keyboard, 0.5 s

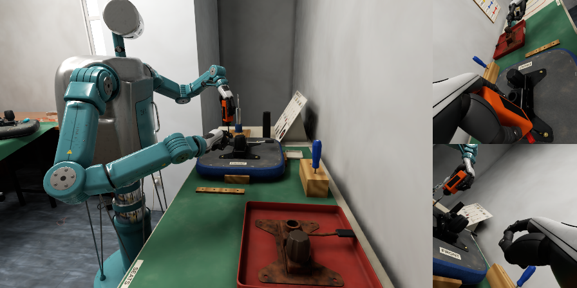R 16 305 820, 47 74 47, 53 -67 53, 0, tips 33 78 94, 29 110 121, 5 40 64. L 42 256 1247, 3 100 1, -45 0 89, 36, tips 16 -22 124, 21 -73 126, 5 -73 125. Base. Camera 492, -2 32 95, 100 5 0

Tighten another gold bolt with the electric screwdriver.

L> r3 q4 x15 thumb -2 0 0 middle -1 0 1
